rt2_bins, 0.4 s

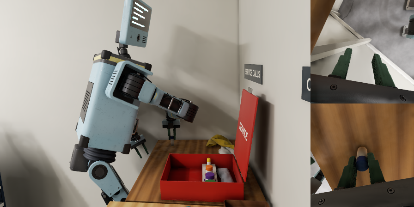R 378 104 811, 1 1 -100, 86 -52 0, 21. L 202 182 707, 36 -21 -91, -91 13 -39, 39. Base. Camera -239 -1288 1285, 34 93 -16, 93 -36 -6

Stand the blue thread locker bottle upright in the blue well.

0 128 126 141 128 128 128 212 128 128 128 128 128 128 164 128 128 128
